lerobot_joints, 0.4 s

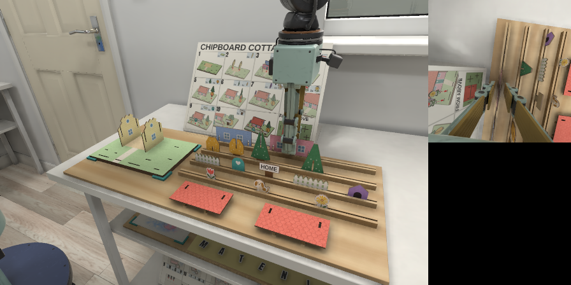R joints 61 57 70 0 53 29, 509 -848 56, 0 0 -100, -100 0 0, 28. Torso joints 18. Base. Camera -94 -961 382, 77 43 -47, 46 -89 -6
{"j1.pos": 60.6, "j2.pos": 57.2, "j3.pos": 69.7, "j4.pos": 0.2, "j5.pos": 53.1, "j6.pos": 29.2, "grip.pos": 16, "t1.pos": 17.9, "forward.pos": 0.0, "left.pos": 0.0, "turn_left.pos": 0.0}

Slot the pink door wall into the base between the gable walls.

{"j1.pos": 60.6, "j2.pos": 57.1, "j3.pos": 69.7, "j4.pos": 0.2, "j5.pos": 53.1, "j6.pos": 29.2, "grip.pos": 0, "t1.pos": 18.0, "forward.pos": 0.1, "left.pos": 0.1, "turn_left.pos": 0.0}
